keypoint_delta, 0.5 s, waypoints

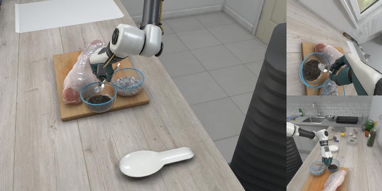R -123 553 747, 8 97 23, -86 -5 51, 2, tips 16 38 124, 24 55 125, 7 55 125, -10 40 62, -22 39 57. Camera 659, 0 64 76, 100 0 0

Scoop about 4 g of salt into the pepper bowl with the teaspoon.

R493505479484487552487487536t500504499i499499499m500498499r500500500l500500501
